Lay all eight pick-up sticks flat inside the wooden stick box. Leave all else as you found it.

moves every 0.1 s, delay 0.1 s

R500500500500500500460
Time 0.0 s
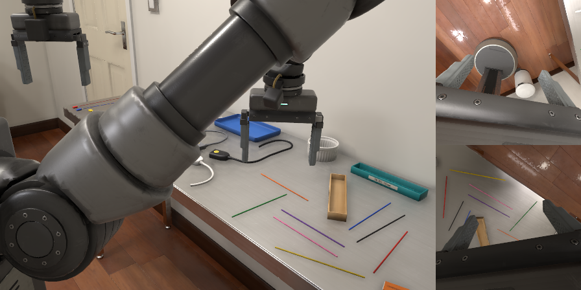C524 R530574408500600500401500510110e533491346 L423545434500600500599500490110e367476390

R501506501500498500460
R503516502500494500460
R509531505500485500460
R515545510500475500460
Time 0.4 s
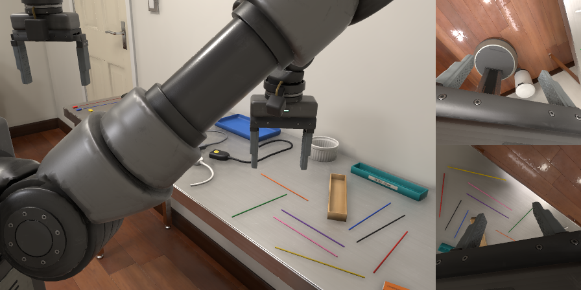C524 R531579409500600500400500504071e534492347 L423545434500600500599500490110e367476390

R520556513500467500460
R522562514500463500466
R520558513501466500500
R516549511501471500500
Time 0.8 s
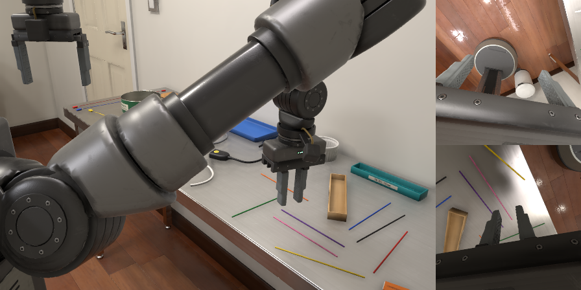C524 R539602414499600499409499458020e539502357 L423545434500600500599500490110e367476390

R511535507501480499500
R505520503501490499500
R501508501
hold
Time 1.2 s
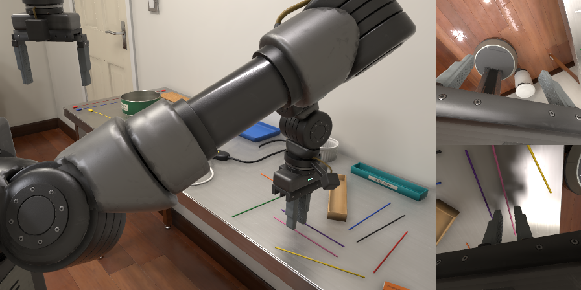C524 R543615416500600500422500438020e542510364 L423545434500600500599500490110e367476390

hold
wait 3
R500500500
R500502499
R500504499
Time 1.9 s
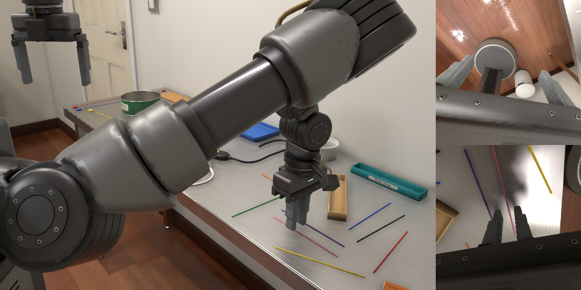C524 R543616416500600500422500438020e542510364 L423545434500600500599500490110e367476390

R500505499
R500504499
R500504500
R499504500
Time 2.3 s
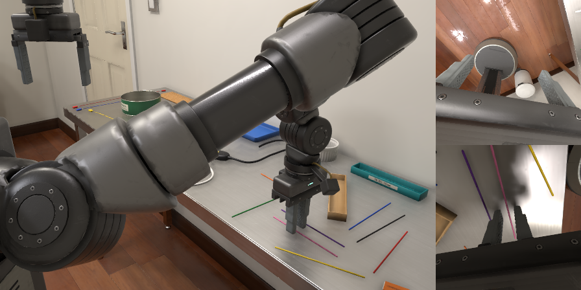C524 R543617416500600500422500438020e543511364 L423545434500600500599500490110e367476390

R499503500
R500503500
R500503500
R500503500
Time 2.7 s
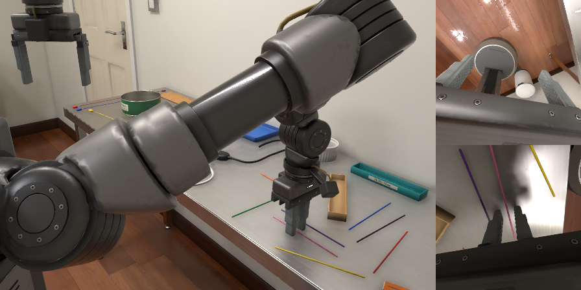C524 R543619416500600500422500438020e543512365 L423545434500600500599500490110e367476390

R500500500
hold
hold
hold
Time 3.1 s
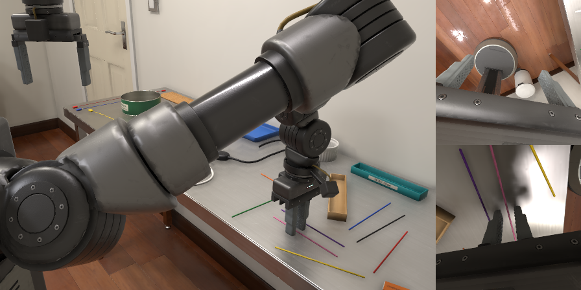C524 R543619416500600500422500438020e543512365 L423545434500600500599500490110e367476390

hold
hold
R500500499500500500480
hold
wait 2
